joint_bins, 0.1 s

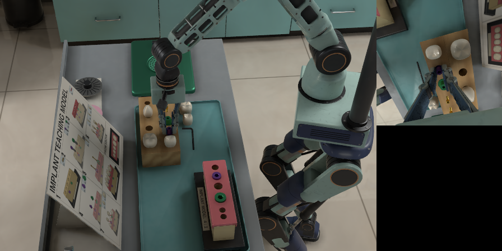R joints -17 31 17 97 -11 54 -70, 472 253 91, 0 0 -100, 95 31 0, 16. Torso joints 332. Camera 155 1427 1318, 15 -69 -71, -98 -21 0

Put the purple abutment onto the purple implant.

128 127 128 128 128 129 128 0 128
